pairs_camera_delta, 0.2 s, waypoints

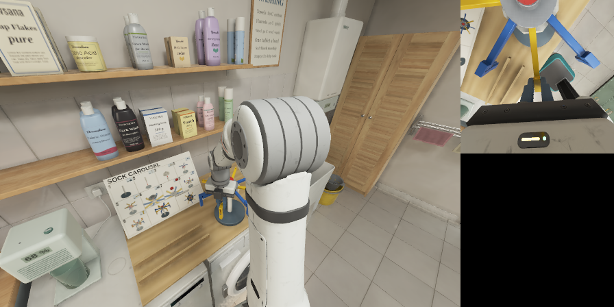R -35 211 683, 0 85 53, 97 12 -20, 13. Base. Camera 1658, 0 -85 -52

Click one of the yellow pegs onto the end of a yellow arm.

position x=+0 y=+10 z=+6 rotation rx=-0.2 ry=+0.0 rz=-0.1 grip=-13 | base forward=+0 left=+0 turn_left=+0.0
